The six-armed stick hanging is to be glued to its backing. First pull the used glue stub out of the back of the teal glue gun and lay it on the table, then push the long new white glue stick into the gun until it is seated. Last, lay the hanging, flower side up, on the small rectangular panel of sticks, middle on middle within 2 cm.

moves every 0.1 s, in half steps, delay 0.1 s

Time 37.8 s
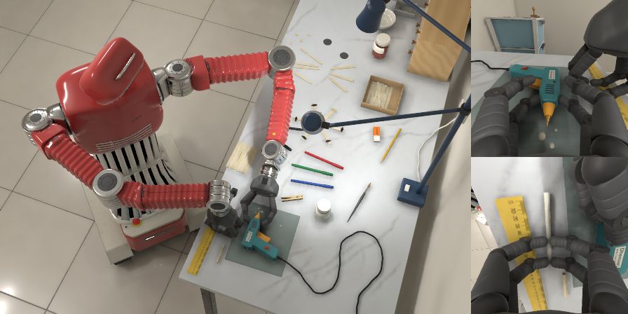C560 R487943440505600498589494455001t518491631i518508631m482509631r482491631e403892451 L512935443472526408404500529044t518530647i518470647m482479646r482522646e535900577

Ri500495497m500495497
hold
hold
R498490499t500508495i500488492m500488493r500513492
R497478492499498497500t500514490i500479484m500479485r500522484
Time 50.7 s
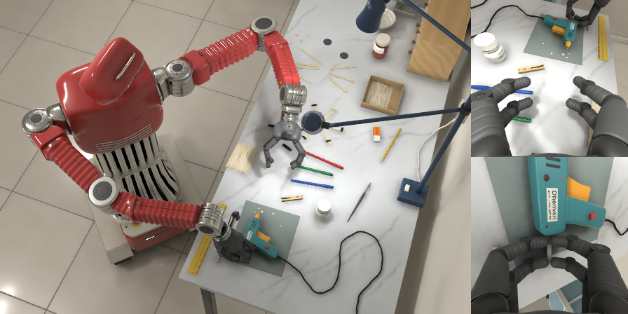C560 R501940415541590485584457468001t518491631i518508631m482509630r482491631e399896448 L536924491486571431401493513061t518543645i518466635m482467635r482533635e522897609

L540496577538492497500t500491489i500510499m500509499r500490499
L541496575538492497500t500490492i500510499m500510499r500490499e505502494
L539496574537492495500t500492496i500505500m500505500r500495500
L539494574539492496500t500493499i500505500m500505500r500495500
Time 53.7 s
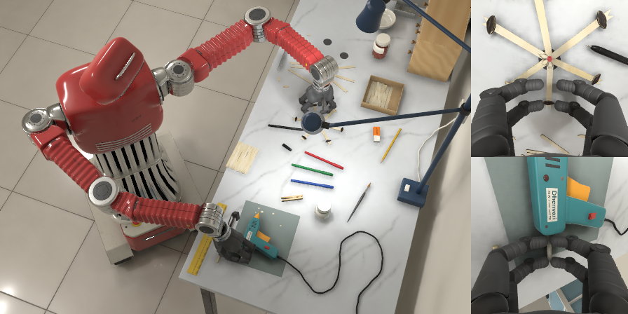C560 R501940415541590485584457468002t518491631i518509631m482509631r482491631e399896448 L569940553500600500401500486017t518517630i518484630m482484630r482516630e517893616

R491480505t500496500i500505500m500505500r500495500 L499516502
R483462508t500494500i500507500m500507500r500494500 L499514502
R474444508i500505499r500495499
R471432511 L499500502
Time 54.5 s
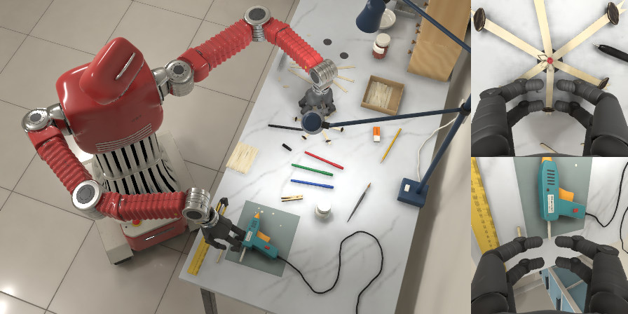C560 R492920418541590485584456468016t518484631i518516630m482516631r482484630e391889441 L569944554500600500401500486017t518517630i518484630m482484630r482516630e517892616

R487470505
R495488502500500500500
hold
hold
Lt500496500i500503500m500503500r500497500
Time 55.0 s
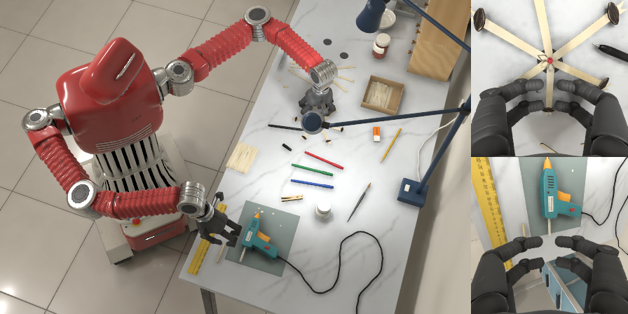C560 R490915419541590485584457468016t518484631i518516630m482516631r482484630e388886439 L569944554500600500401500486017t518517630i518484630m482484630r482516630e517892616

Lt500495500i500505500m500505500r500495500
Lt500495500r500495500
Lt500496500i500505500m500505500r500495500
Lt500497500i500505500m500505500r500495500
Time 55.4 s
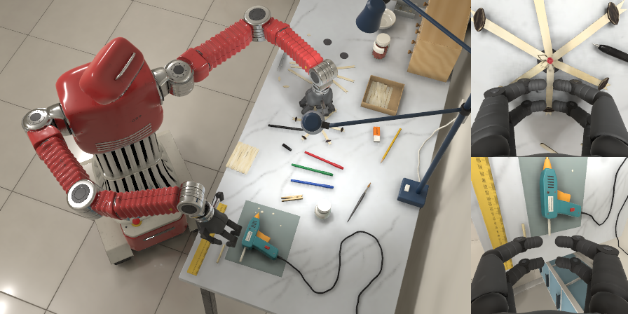C560 R490915419541590485584457468016t518484631i518516630m482516631r482484630e388886439 L569944554500600500401500486007t518511630i518488630m482488630r482511631e517892616

Lt500497500i500505500m500505500r500495500
Lt500500499i500502498m500502498r500498498
Lt500498498i500505497m500505496r500495496
L499500502t500498497i500505496r500494495
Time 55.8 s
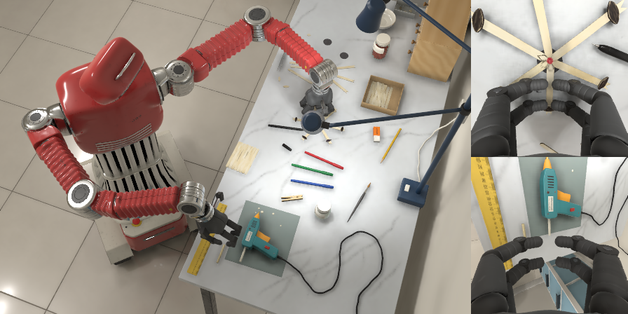C560 R490915419541590485584457468016t518484631i518516630m482516631r482484630e388886439 L569943554500600500401500486005t518511631i518490631m482490631r482510632e517892616

Lr500494496
L499500502
hold
L500500500t500497499
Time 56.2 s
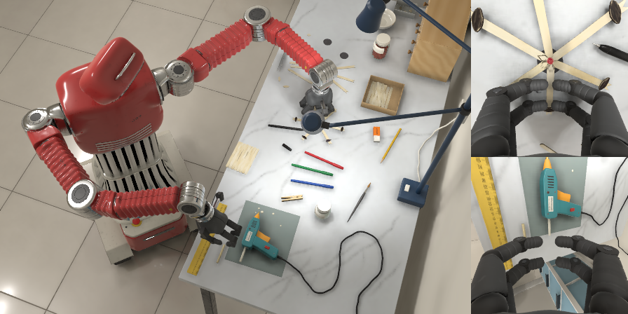C560 R490915419541590485584457468016t518484631i518516630m482516631r482484630e388886439 L569944554500600500401500486005t518511630i518490630m482490631r482511631e517892616

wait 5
L499490502t500496498i500508496m500508495r500491495
L499476502t500494497i500510495m500510494r500489494
L497454501
L495440498i500510494r500488493
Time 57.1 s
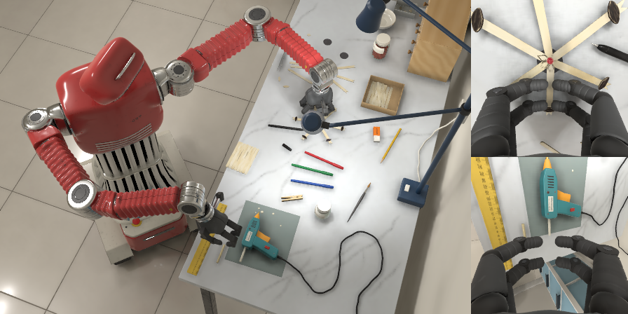C560 R490915419541590485584457468016t518484631i518516630m482516631r482484630e388886439 L569941554500600500401500486005t518511630i518490631m482490631r482511631e517892616

L474440489
L451450478
L426470465e492486508
Re496494498 L409488457e495490506
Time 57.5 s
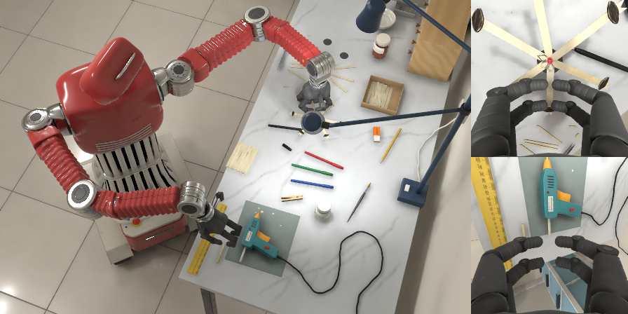C560 R490915419541590485584457468016t518484631i518516630m482516631r482484630e388886439 L564931551500600500401500486005t518511630i518490631m482490631r482511631e517891616

L400498453
L399498451
L399498451
L399498451
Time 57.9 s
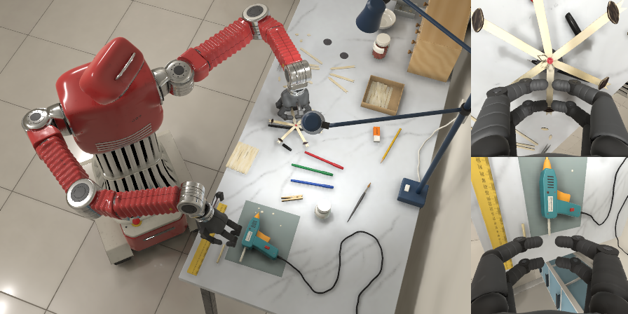C560 R490915419541590485584456468016t518484631i518516630m482516631r482484630e388885439 L542930540501600500401501486005t518511630i518490631m482490631r482511631e517890615

L399498453
L399498453e529512460
L401498452e536518448
L401498452
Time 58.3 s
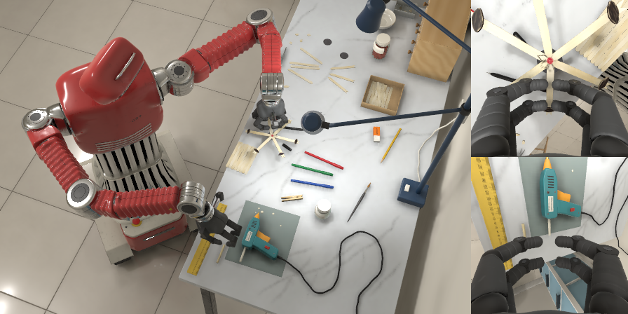C560 R490915419541590485584457468016t518484631i518516630m482516631r482484630e388885439 L523930531501600500401501486005t518511630i518490631m482490631r482511631e521891610

L404500455
L413510459
L442530472
L473548488
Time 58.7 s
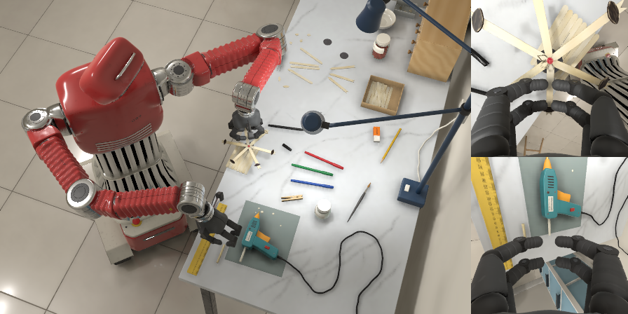C560 R490915419541590485584457468016t518484631i518516630m482516631r482484630e388885439 L502932520501600500401501486005t518511630i518490631m482490631r482511631e530895593

L490546498
L496538500
L499524502
L501516503
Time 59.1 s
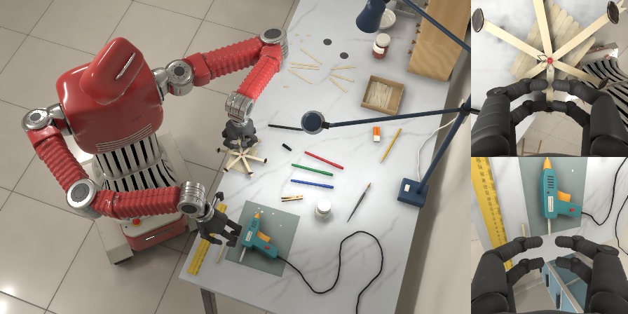C560 R490915419541590485584457468016t518484631i518516630m482516631r482484630e388885439 L499941519500600500401500486005t518511630i518490631m482490631r482511631e530895595

L502508501
hold
hold
hold
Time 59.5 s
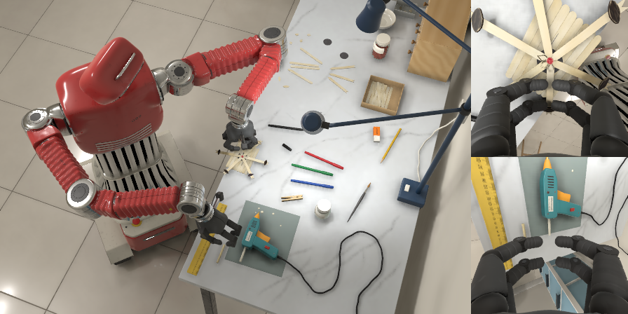C560 R490915419541590485584457468016t518484631i518516630m482516631r482484630e388885439 L500943519500600500401500486005t518511630i518490631m482490631r482511631e530895595

L499498502
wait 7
Lt500496498i500507496m500508496r500491495
Lt500499500i500502499m500502499r500497499
Lt500501500i500499500m500499500r500501500
hold
Lt500502500m500498500r500502500
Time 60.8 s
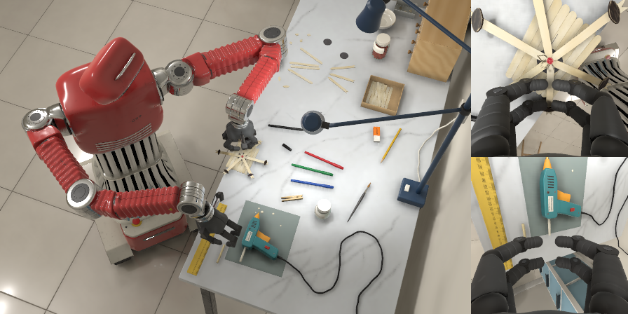C560 R490915419541590485584457468016t518484631i518516630m482516631r482484630e388885439 L500943519500600500401500486005t518511630i518490631m482490631r482511631e530895595

Lt500502500i500497500m500497500r500502500
Lt500504500i500495500m500495500r500504500
Lr500504500
Li500497500
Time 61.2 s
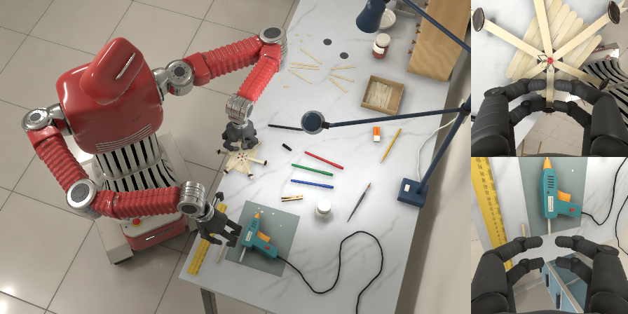C560 R490915419541590485584457468016t518484631i518516630m482516631r482484630e388885439 L500943519500600500401500486011t518514630i518487631m482487631r482513631e530895595

hold
L499494502
L499482502
L500468500
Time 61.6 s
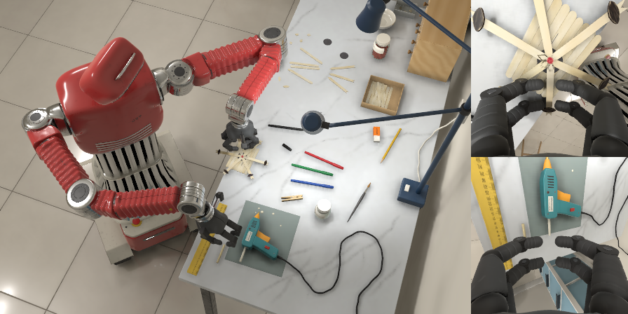C560 R490915419541590485584457468016t518484631i518516630m482516631r482484630e388885439 L500942519500600500401500486016t518516630i518484631m482484631r482516631e530895595

L503450497
L508436492
L516422483
L524418476
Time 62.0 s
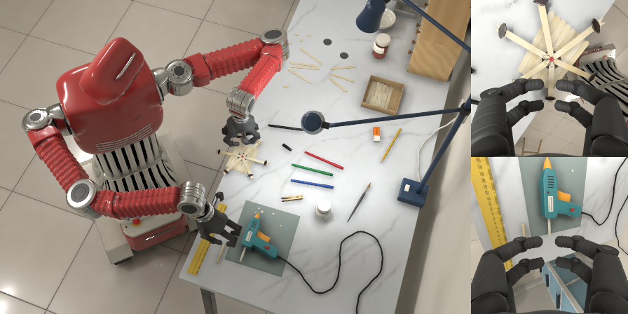C560 R490915419541590485584457468016t518484631i518516630m482516631r482484630e388885439 L501931518500600500401500486016t518516630i518484631m482484631r482516631e531895592

L524428476
L517446481
L509470491
hold
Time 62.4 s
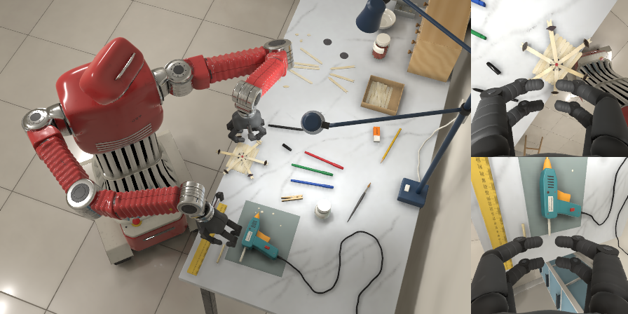C560 R490915419541590485584457468016t518484631i518516630m482516631r482484630e388885439 L505918513500600500401500486016t518516630i518484631m482484631r482516631e534895581

hold
L499498502
hold
hold
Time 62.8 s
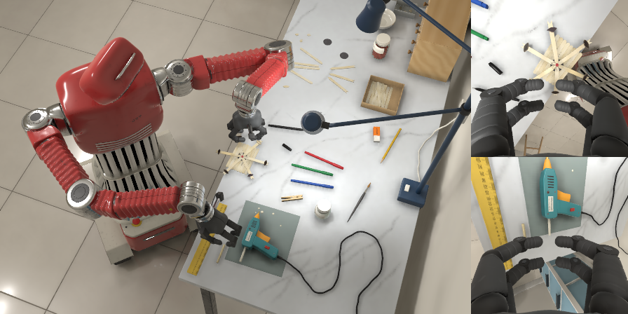C560 R490915419541590485584457468016t518484631i518516630m482516631r482484630e388885439 L506918513500600500401500486016t518516630i518484631m482484631r482516631e534895581

hold
hold
hold
hold
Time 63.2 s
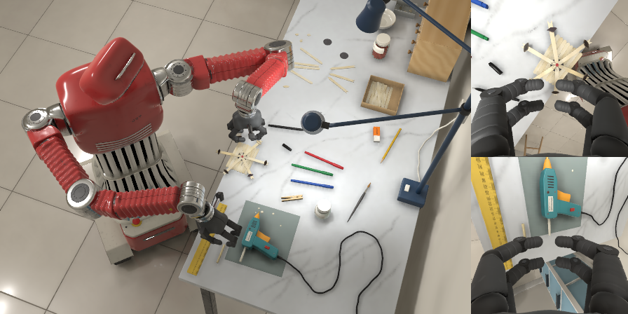C560 R490915419541590485584457468016t518484631i518516630m482516631r482484630e388885439 L506918513500600500401500486016t518516630i518484631m482484631r482516631e534895581

done
